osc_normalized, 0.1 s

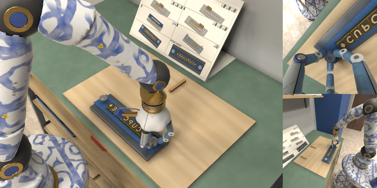R 410 -72 58, 0 0 -100, 92 38 0, 21, tips 0 -19 145, 17 8 146, -15 10 146. Base. Camera 103 -476 778, 39 58 -72, 82 -58 -2

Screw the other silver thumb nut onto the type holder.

[0.000, 0.000, 0.000, -0.002, 0.001, -0.354, 0.91, 0.000, 0.000, 0.000, 0.000, 0.000, 0.000, 0.000, 0.000, 0.000, 0.000, 0.000, 0.000]
